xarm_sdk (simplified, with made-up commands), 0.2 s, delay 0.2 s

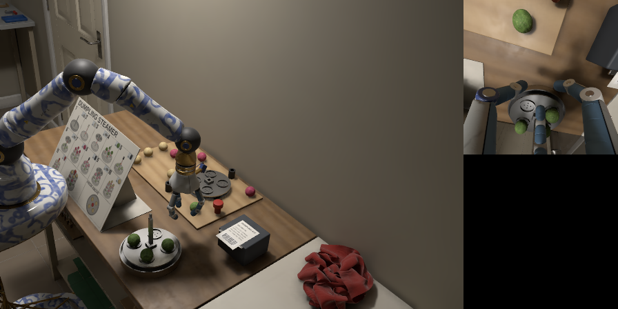R 450 -352 964, -4 -1 -100, -24 -97 1, 50, tips 0 -33 147, 28 16 147, -28 16 146. Base. Camera -181 -1222 1861, 58 62 -53, 77 -64 9
arm.set_servo_cartesian([450.0, -352.1, 964.2, 179.1, 1.9, -13.9])
arm.set_gripper_position(297)
arm.move_thumb(0.0, -33.0, 146.7)
arm.move_index(28.4, 16.3, 146.9)
arm.move_middle(-28.5, 16.0, 146.3)
base.move(0.0, 0.0, 0.0)

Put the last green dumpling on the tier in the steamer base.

arm.set_servo_cartesian([529.8, -299.9, 952.4, 175.1, -1.6, -26.0])
arm.set_gripper_position(295)
arm.move_thumb(0.0, -33.1, 146.7)
arm.move_index(28.5, 16.4, 146.8)
arm.move_middle(-28.5, 16.1, 146.3)
